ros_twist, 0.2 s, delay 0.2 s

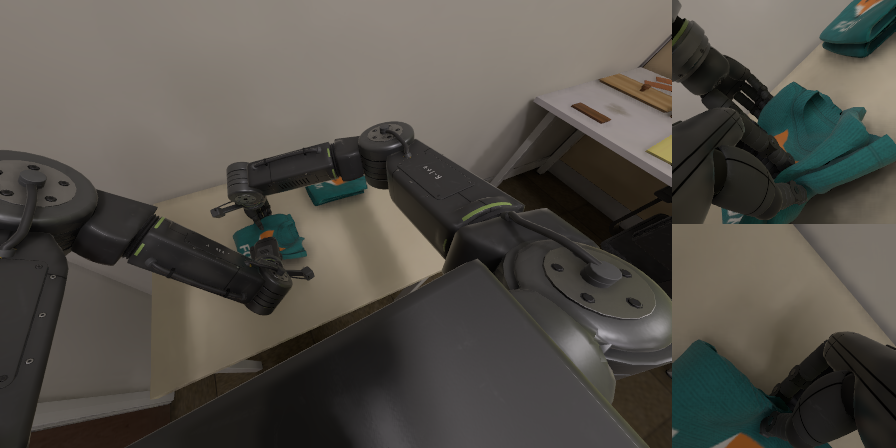R 532 9 48, -31 -1 -95, 95 3 -31, 3, tips 12 26 105, 18 42 105, 2 41 106, -11 39 103, -23 40 92. L 415 -2 47, 24 -3 -97, -97 10 -24, 2, tips 14 -31 105, 19 -47 106, 5 -46 105, -10 -42 103, -23 -41 92. Base. Camera 117 -31 599, 48 -24 -84, -44 -90 0

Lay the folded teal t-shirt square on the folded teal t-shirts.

right_twist: {linear: {x: 0.000, y: 0.000, z: 0.018}, angular: {x: 0.00, y: 0.00, z: 0.00}}
right_gripper: {position: 0.000}
right_thumb: {thumb_x: 0.000, thumb_y: 0.000, thumb_z: 0.000}
right_index: {index_x: 0.000, index_y: 0.000, index_z: 0.000}
right_middle: {middle_x: 0.000, middle_y: 0.000, middle_z: 0.000}
right_ring: {ring_x: 0.000, ring_y: 0.000, ring_z: 0.000}
right_little: {little_x: 0.000, little_y: 0.000, little_z: 0.000}
left_twist: {linear: {x: 0.000, y: 0.001, z: 0.019}, angular: {x: 0.00, y: 0.00, z: 0.00}}
left_gripper: {position: 0.000}
left_thumb: {thumb_x: 0.004, thumb_y: -0.005, thumb_z: -0.003}
left_index: {index_x: 0.000, index_y: 0.000, index_z: 0.000}
left_middle: {middle_x: 0.000, middle_y: 0.000, middle_z: 0.000}
left_ring: {ring_x: 0.000, ring_y: 0.000, ring_z: 0.000}
left_little: {little_x: 0.000, little_y: 0.000, little_z: 0.000}
cmd_vel: {linear: {x: 0.000, y: 0.000}, angular: {z: 0.00}}
